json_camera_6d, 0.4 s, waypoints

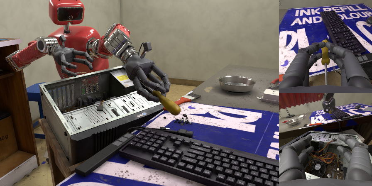R -236 -107 1040, 76 47 -44, -63 39 -68, 70, tips 18 -43 146, 18 43 147, -18 43 147, -18 -43 147. L 65 0 753, 58 71 -40, -73 24 -64, 0, tips 18 6 146, 18 -7 146, -18 -15 146, -18 15 146. Camera 1104, -2 -94 -33
{"right": {"position": [-0.236, -0.107, 1.040], "rotation": [0.146, -0.795, -0.589, -0.628, 0.385, -0.676], "gripper": 0.070, "thumb": [0.018, -0.043, 0.146], "index": [0.018, 0.043, 0.147], "middle": [-0.018, 0.043, 0.147], "ring": [-0.018, -0.043, 0.147]}, "left": {"position": [0.065, 0.000, 0.753], "rotation": [0.354, -0.662, -0.661, -0.733, 0.242, -0.635], "gripper": 0.000, "thumb": [0.018, 0.006, 0.146], "index": [0.018, -0.007, 0.146], "middle": [-0.018, -0.015, 0.146], "ring": [-0.018, 0.015, 0.146]}}

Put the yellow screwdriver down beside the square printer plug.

{"right": {"position": [-0.236, -0.107, 1.040], "rotation": [0.148, -0.793, -0.591, -0.627, 0.387, -0.676], "gripper": 0.071, "thumb": [0.018, -0.044, 0.147], "index": [0.018, 0.043, 0.147], "middle": [-0.018, 0.043, 0.147], "ring": [-0.018, -0.043, 0.147]}, "left": {"position": [0.070, 0.039, 0.762], "rotation": [0.358, -0.715, -0.600, -0.669, 0.253, -0.699], "gripper": 0.000, "thumb": [0.018, 0.004, 0.145], "index": [0.018, -0.004, 0.145], "middle": [-0.018, -0.010, 0.144], "ring": [-0.018, 0.010, 0.145]}}
